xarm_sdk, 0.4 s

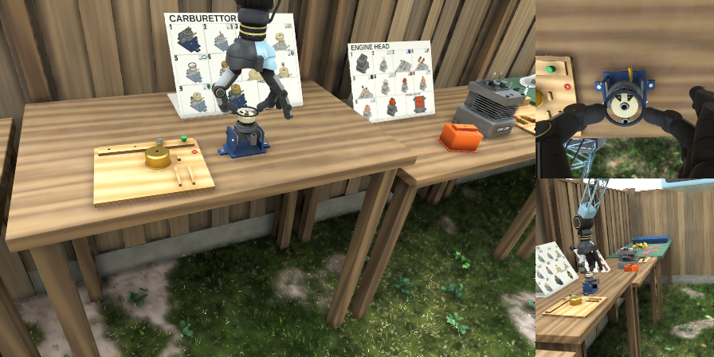R 767 -398 115, 0 1 -100, 4 -100 -1, 50, tips 0 -38 160, 30 100 174, 0 35 161, -30 100 174. Camera -36 -156 503, 76 -30 -58, -31 -95 9
arm.set_servo_cartesian([766.8, -398.3, 115.2, -179.5, 0.1, 2.0])
arm.set_gripper_position(280)
arm.move_thumb(0.0, -38.4, 159.8)
arm.move_index(30.3, 100.2, 174.0)
arm.move_middle(0.0, 35.1, 160.8)
arm.move_ring(-30.3, 100.4, 173.8)

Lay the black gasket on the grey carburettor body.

arm.set_servo_cartesian([767.0, -398.3, 93.4, -179.3, 0.4, 2.0])
arm.set_gripper_position(195)
arm.move_thumb(0.0, -34.5, 158.7)
arm.move_index(30.3, 100.4, 173.6)
arm.move_middle(0.0, 29.2, 158.9)
arm.move_ring(-30.3, 100.6, 173.4)
